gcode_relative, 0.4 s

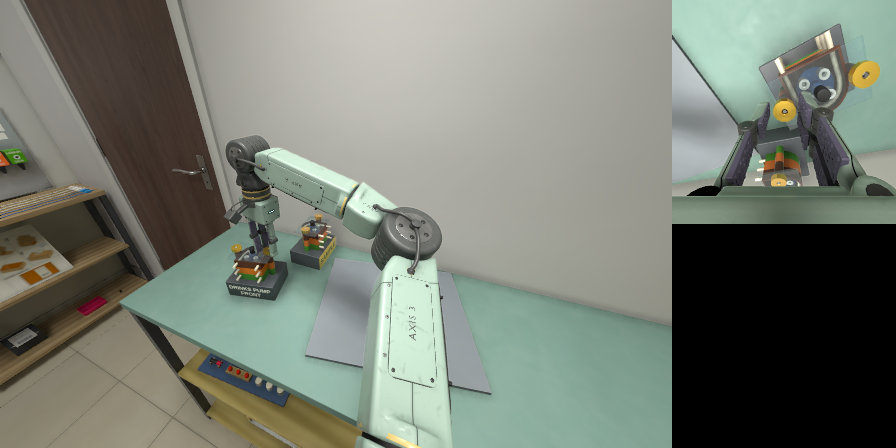R 619 385 950, 0 0 -100, 24 97 0, 34. Base. Camera 239 33 1314, 79 32 -52, 37 -93 0

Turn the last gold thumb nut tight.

G91 G1 X-0.1 Y-0.1 Z-0.9 A0.0 B0.0 C32.9 S18.1
